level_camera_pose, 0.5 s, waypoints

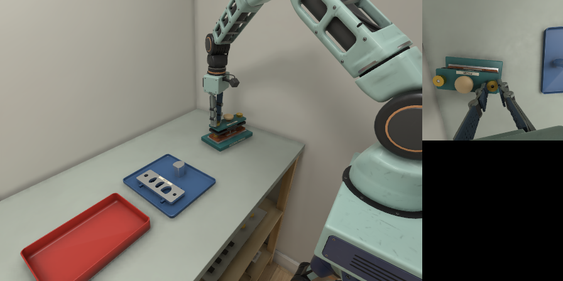R 24 402 824, 0 100 -1, -47 0 -88, 26. Base. Camera 514, 1 52 86, 100 -1 0
R506600456500600499453500412026 B500500500

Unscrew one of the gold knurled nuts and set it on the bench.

R506599456500600500525500403000
